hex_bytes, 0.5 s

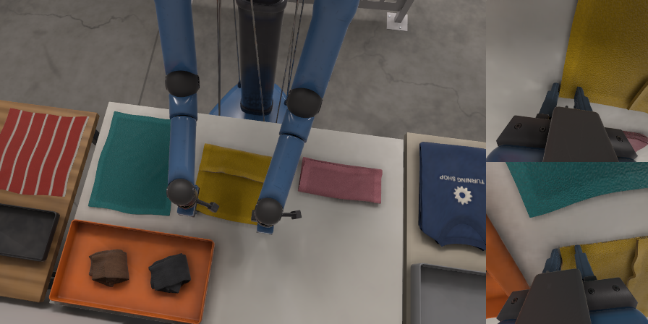R -184 1184 239, 1 100 3, 14 -3 99, 31. L 57 1184 185, 0 100 3, 15 -2 99, 33. Base. Camera 2039, -1 95 32, 100 1 0

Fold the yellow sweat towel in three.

80B88B7FD7F47FF7FEDBC80188B7FF8098037FFC72800800800
